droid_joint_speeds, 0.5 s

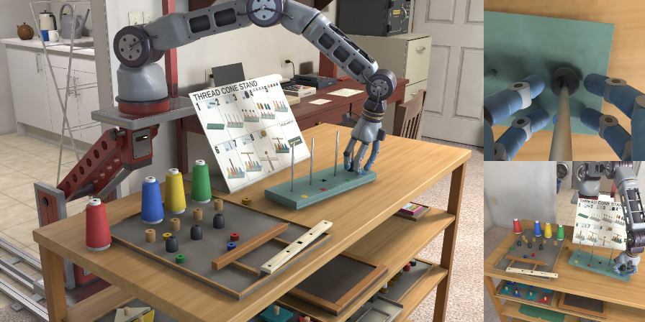R joints -22 68 60 5 63 -69, 831 267 48, -21 0 -98, 4 100 -1, 36, tips 19 -26 147, 18 26 147, -18 23 146, -18 -23 146. Torso joints 535. Base. Camera 1521 -1093 564, -61 73 -32, 77 64 0

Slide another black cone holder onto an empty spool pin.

[0.00, -0.13, 0.03, 0.00, 0.10, 0.01, 0.69, 0.000, -0.004, 0.000, 0.000, 0.003, 0.000, 0.000, 0.006, 0.001, 0.000, -0.006, 0.001, 0.000, 0.000, 0.000, 0.000]
